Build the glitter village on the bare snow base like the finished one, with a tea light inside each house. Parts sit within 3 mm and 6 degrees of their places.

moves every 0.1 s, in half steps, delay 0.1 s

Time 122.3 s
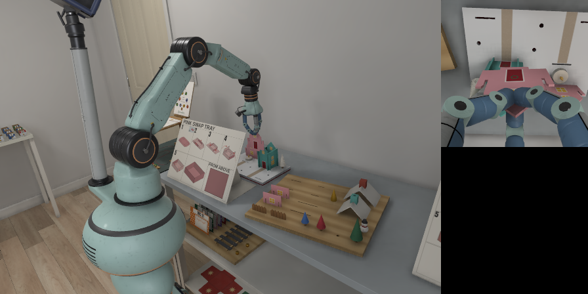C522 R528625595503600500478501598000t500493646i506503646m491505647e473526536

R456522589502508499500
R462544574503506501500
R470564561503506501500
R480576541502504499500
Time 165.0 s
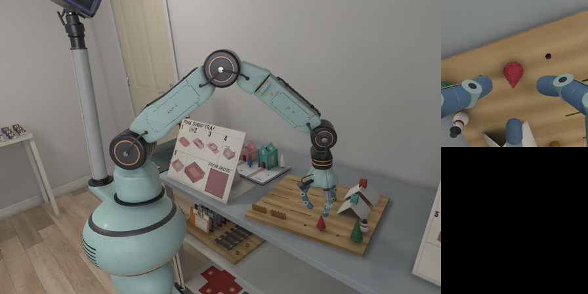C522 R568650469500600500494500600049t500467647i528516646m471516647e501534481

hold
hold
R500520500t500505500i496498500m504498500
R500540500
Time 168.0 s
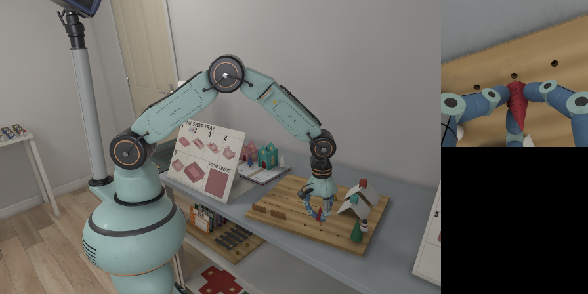C522 R569657469501600500494500600017t500486646i516509646m485509646e503538481

hold
hold
R494492521
R487486549
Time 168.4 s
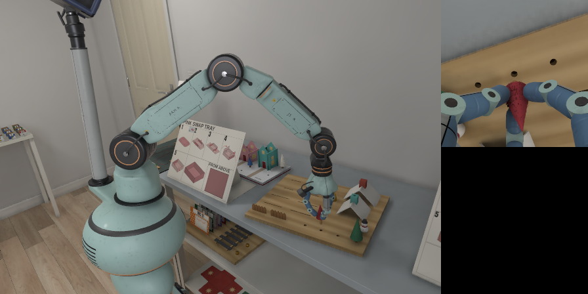C522 R568656470501600500494500600017t500486646i516509646m485509646e503537481

R481488576501500502500
R474494593
R473498602503500501500
R474500604i486494493
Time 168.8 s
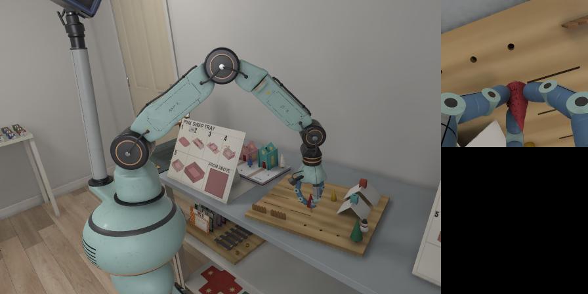C522 R564654487500600500494500600017t500486646i516509646m485509646e500533489

R472502600503502503500
R472502600
R472504604503500501500
R473504602504500501500
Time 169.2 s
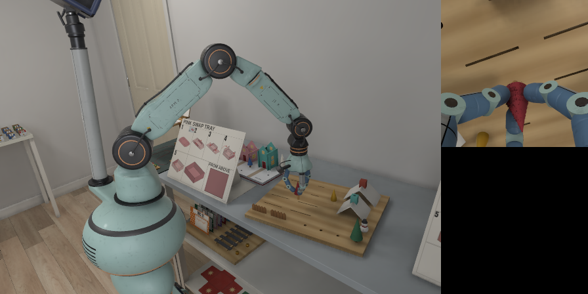C522 R558654509499600502495498600017t500486646i516510646m485509646e497531500

R472502600
R473502602503500501500
R474502604503500503500
R472504600
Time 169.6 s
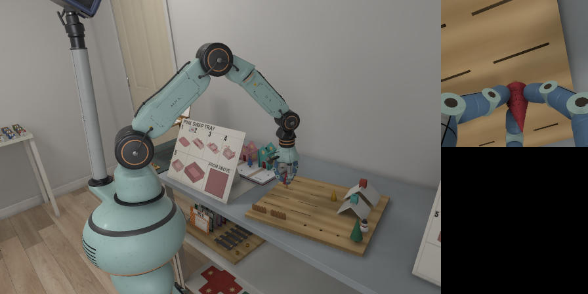C522 R552655531499600503495497600017t500486646i516510646m485509646e494531511

R472504600503502501500
R473504602504502501500
R474504599t500509496i487492493
R472506600503500501500
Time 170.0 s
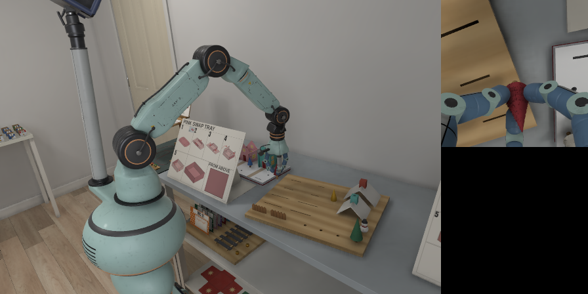C522 R546656553498600505496495600017t500486646i516510646m485509646e491533521

R475510595503500503500
R477516584
R487520555
R494524525
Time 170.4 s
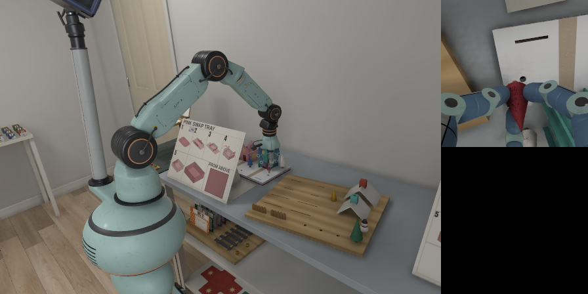C522 R541658573496600506496494600017t500486646i516509646m485509646e489538531

R498516507
R500506500
hold
hold
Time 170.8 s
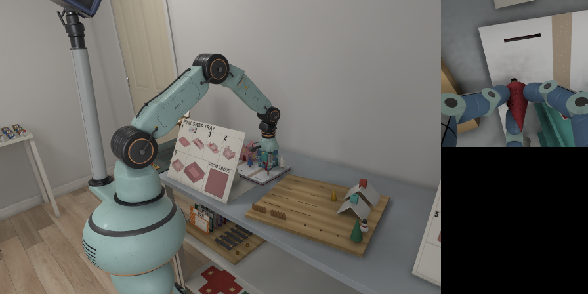C522 R541661574496600506496493600017t500486646i516509646m485509646e490541534

R500502500501500497500
R500502500501500496500
R500504500
R500508500
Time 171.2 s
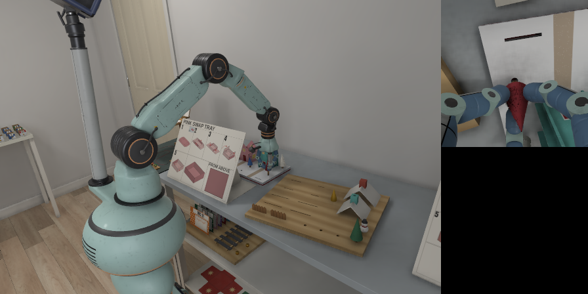C522 R541661574498600507496493600017t500486646i516509646m485509646e489541534

R500514500
R500514500
R500508500
R500504500
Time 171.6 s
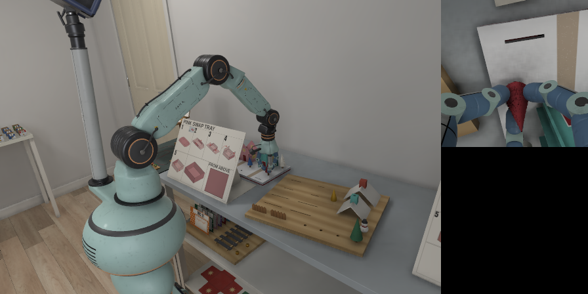C522 R541664574498600507496493600017t500486646i516509646m485509646e490542534

hold
R500502500
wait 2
R500502500t500507497i490494495m509495496
R500504500t500502499i497498499m503498499
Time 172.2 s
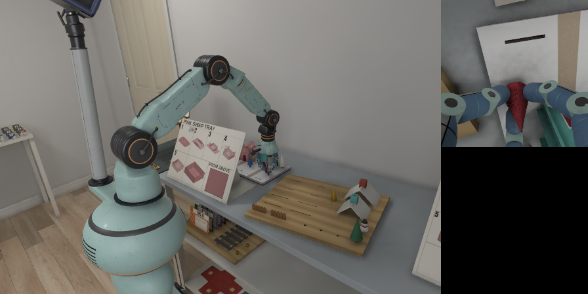C522 R541664574498600507496493600017t500486646i516509646m485509646e490542534

Rt500499500i501501500m499501500
Rt500497500i503502500m497502500
Rt500495500i504502500m496502500
R500500500t500480500i515509500m485509500
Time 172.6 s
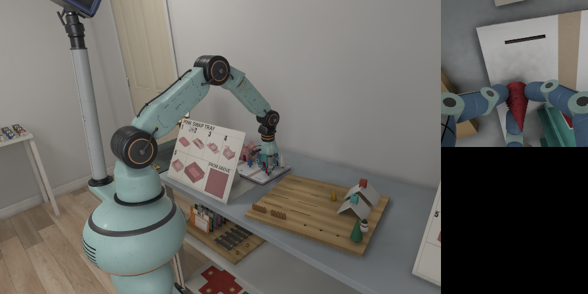C522 R541665574498600507496493600021t500484646i518510646m483510646e490543534

R500486500t500479500i516509500m484509500
R501472496i511506500m488507500
R511468475498498501500
R521472451497494499500
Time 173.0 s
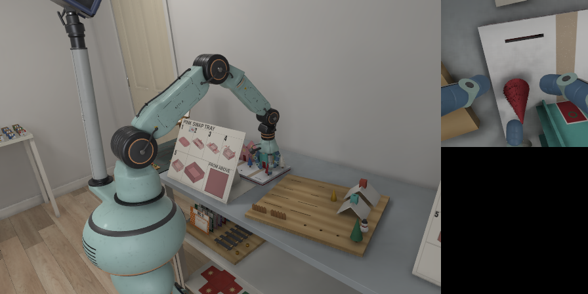C522 R541662574498600507496493600058t500463646i532519646m469518646e490541534

R532476424499488498500
R538478407499486498500
R542482399497484499500
R543484397497484499500
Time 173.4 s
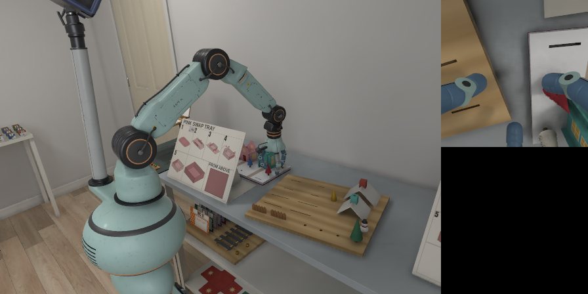C522 R547656559499600506488494599061t500461646i533519646m467519647e491536525

R542486397497486499500
R540486400497486499500
R542486399497484499500
R542486399497484499500
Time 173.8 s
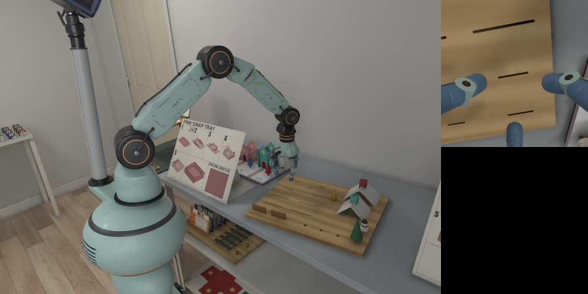C522 R556653537499600504477495597061t500461646i533519646m467519647e495533514

R542486399497486499500
R542486399497486499500
R542486397497484499500
R542486397497484499500
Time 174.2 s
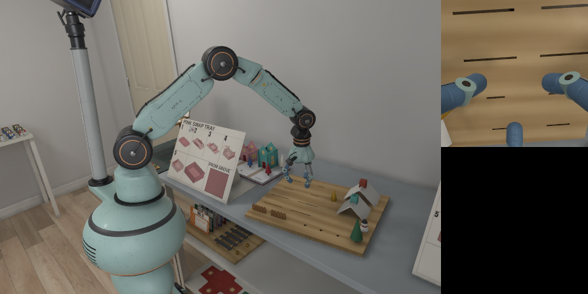C522 R565650515499600503466497594061t500461646i533519646m467519647e498534503

R542488397497484499500
R542488399497486497500
R542486399499486496500
R542486397497484499500
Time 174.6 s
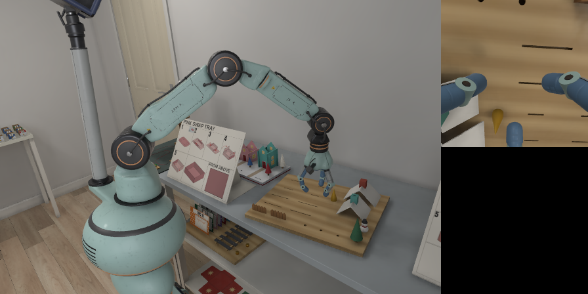C522 R574647492500600502455498589061t500461646i533519646m467519647e502536492

R542486397497484499500
R542488399497486499500
R542490399497486499500
R540494404497486499500
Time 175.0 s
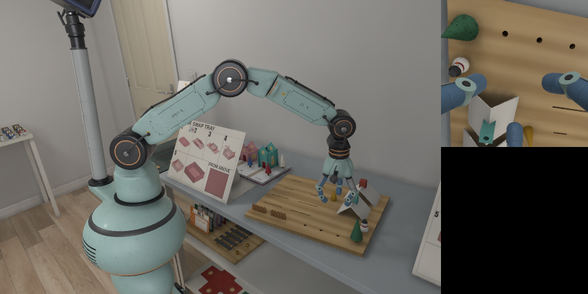C522 R583644470500600501445499584061t500461646i533519646m467519647e506543481

R533502422499488498500
R522510446499492498500
R512508473
hold
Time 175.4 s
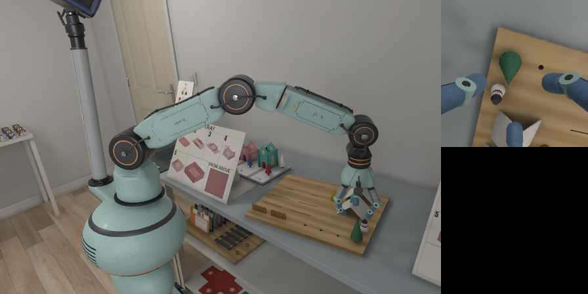C522 R590644453501600500438500578061t500461646i533519646m467519647e510553472

hold
hold
R500520500t500504500i496498500m504497500
R500538500
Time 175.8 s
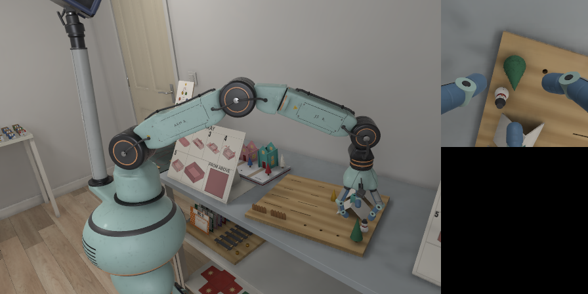C522 R590644452501600500438501578061t500461646i533519646m467519647e510554471

R501550502t500504500i496498500m504498500
R501552502t500504500i496498500m504498500
R500550500t500504500i496498500m504498500
R500546500t500504500i496498500m504498500
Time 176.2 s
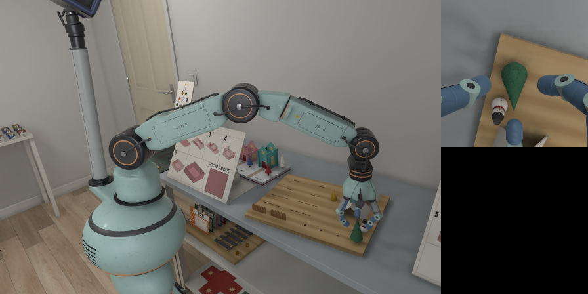C522 R591654452501600500438501578050t500467646i529517646m471516646e512559471

R500538500t500504500i496498500m504498500
R498530501t500504500i496498500m504498500
R500514500t500504500i496498500m504498500
R500504500t500504500i496498500m504498500
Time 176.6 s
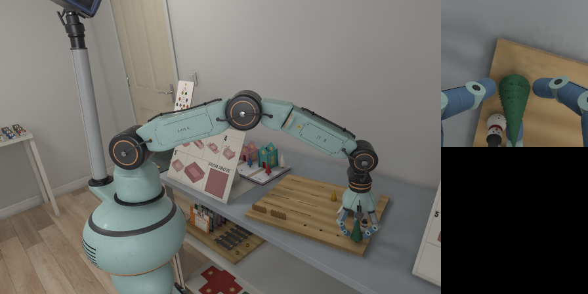C522 R590662452501600500438501578040t500472646i524514646m476514646e513563471

Rt500504500i497498500m504498500
Rt500504500i497498500m504497500
Rt500504500i497498500m504497500
Rt500504500i496498500m504497500
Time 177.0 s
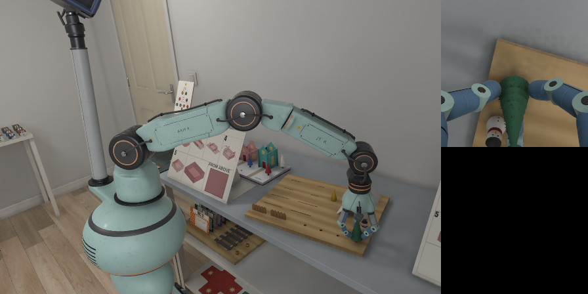C522 R590663452501600500438501578030t500477646i520512646m481511647e513564471

Rt500504500i496498500m504498500
Rt500502499i497498499m504498498
Rt500506497i492495496m509495495
Rt500510495i487492493m513492492
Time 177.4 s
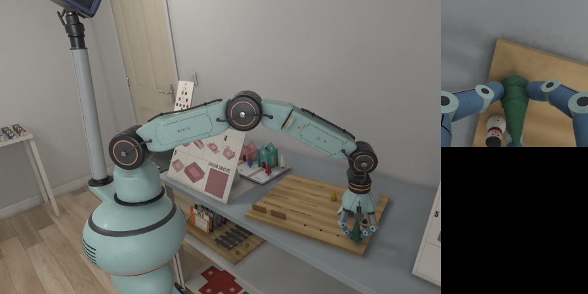C522 R590663452501600500438501578025t500479647i518511647m483510647e513564471

Rm513492493
hold
Rm512493494
hold
R500498500
R500492500
R500484500
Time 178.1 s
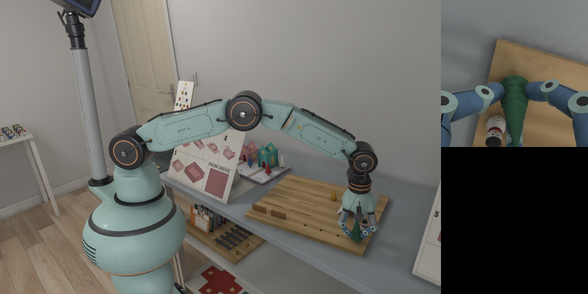C522 R590663452501600500438501578023t500480646i518510646m484509646e513564471

R500478500
R500474500
R500470500
R500470500
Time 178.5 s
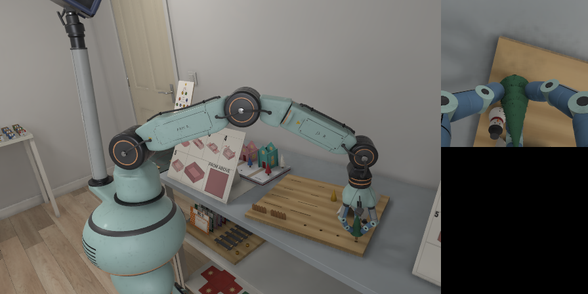C522 R590658452501600500438501578023t500480646i518510646m484509646e513561471

R500480500
hold
hold
hold
R493490523
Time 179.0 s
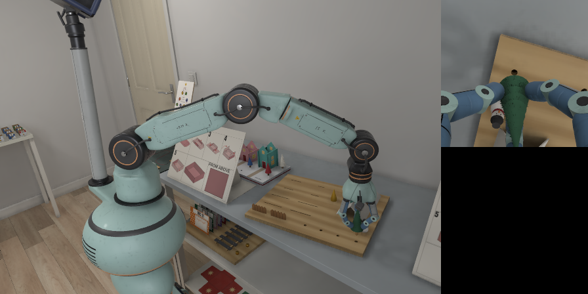C522 R590654452501600500438501578023t500480646i518510646m484509646e512558471

R482480548
R472476575498500501500
R466480594
R465484603
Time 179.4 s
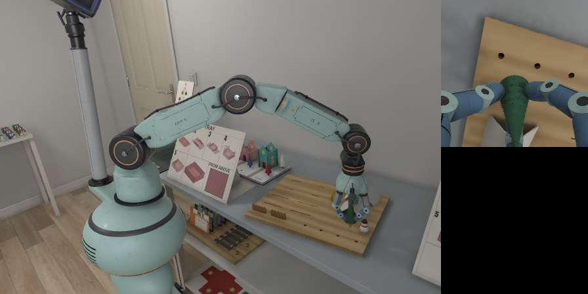C522 R587651461501600499438501578023t500480646i518510646m484509646e510551476

R464488601501500502500
R463488603
R463490603
R463490603
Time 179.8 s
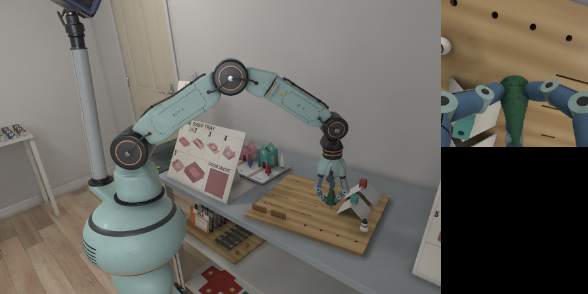C522 R579648484501600499438501578023t500480646i518510646m484509646e505541489

R463488603501500502500
R463488603
R463490603i487493493m511492494
R463490603
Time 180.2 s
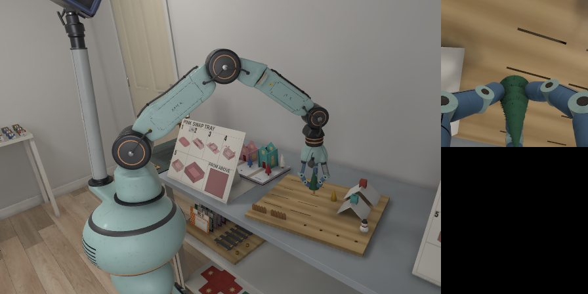C522 R571646506500600499438501578023t500480646i518510646m484509646e500535500

R463490603
R463488603501502502500
R462488601
R460490600
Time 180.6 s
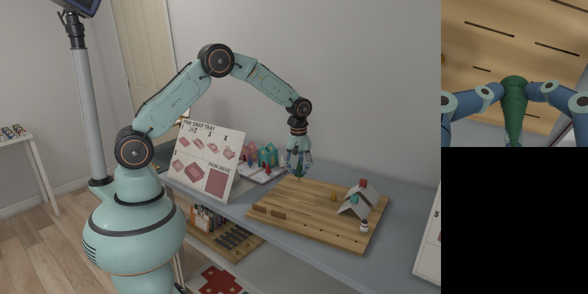C522 R563644529500600499438501579023t500480646i517510646m483509646e495532511

R456490601
R453488600501500502500
R453488598
R452490596
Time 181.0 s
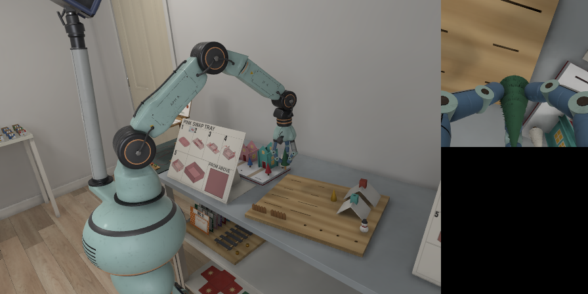C522 R554641551499600499439501579023t500480646i517510646m483509646e489530521

R448490597500500500500i488493494m512494494
R443490595
R442488591501500502500
R440488592501500502500
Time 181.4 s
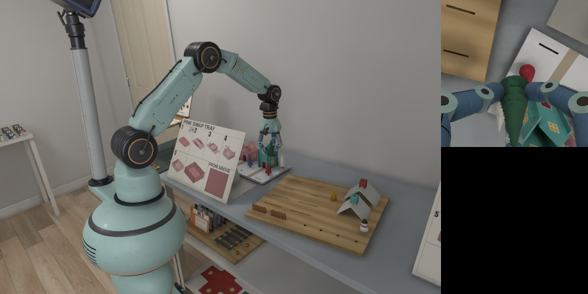C522 R543639572499600498439501579023t500480646i517510646m484509646e483530530

R435490589
R432490586
R429490585
R428492581501500502500
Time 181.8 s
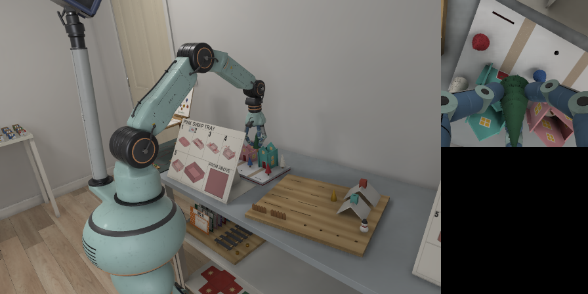C522 R529636591499600498439501579023t500480646i517510646m484509646e477531539

R426494582
R427504579
R427518577500502500500
R437540570
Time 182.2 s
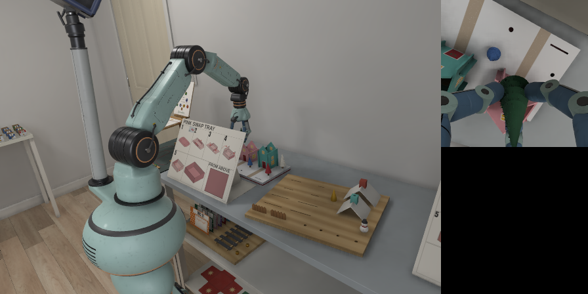C522 R513636609498600498439501579023t500480646i517510646m484509646e469534548

R444562561501500502500
R460580543
R477586525
R491574510
